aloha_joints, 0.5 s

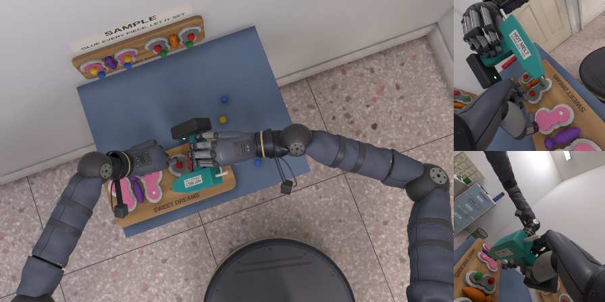R joints 64 19 -72 94 114 -27 -62, 487 178 943, 16 71 -69, -16 71 69, 22, tips 15 27 125, 21 64 125, 4 63 125, -12 62 122, -28 60 109. L joints 91 70 -103 99 121 -56 -61, 487 291 839, 0 -1 -100, -22 98 -1, 14, tips 17 -27 107, 17 -69 108, 6 -44 74, -10 -41 66, -21 -39 60. Torso joints 598. Base. Camera 318 135 2164, 14 -2 -99, -13 -99 0
[1.596, 1.214, -1.800, 1.725, 2.120, -0.977, -1.066, 0.15, 0.017, -0.027, 0.107, 0.017, -0.069, 0.108, 0.006, -0.044, 0.074, -0.010, -0.041, 0.066, -0.021, -0.039, 0.060, 1.116, 0.330, -1.252, 1.634, 1.998, -0.463, -1.076, 0.23, 0.015, 0.027, 0.125, 0.021, 0.064, 0.125, 0.004, 0.063, 0.125, -0.012, 0.062, 0.122, -0.028, 0.060, 0.109, 0.598, 0.000, 0.000, 0.000]

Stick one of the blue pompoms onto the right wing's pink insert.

[1.649, 1.007, -1.860, 1.874, 1.947, -0.797, -0.686, 0.14, 0.017, -0.027, 0.107, 0.017, -0.068, 0.108, 0.006, -0.044, 0.074, -0.010, -0.041, 0.066, -0.021, -0.038, 0.060, 1.091, 0.649, -1.130, 1.904, 2.099, -0.556, -1.058, 0.07, 0.014, 0.061, 0.111, 0.020, 0.048, 0.119, 0.005, 0.056, 0.122, -0.011, 0.057, 0.120, -0.027, 0.058, 0.108, 0.599, 0.000, 0.000, 0.000]
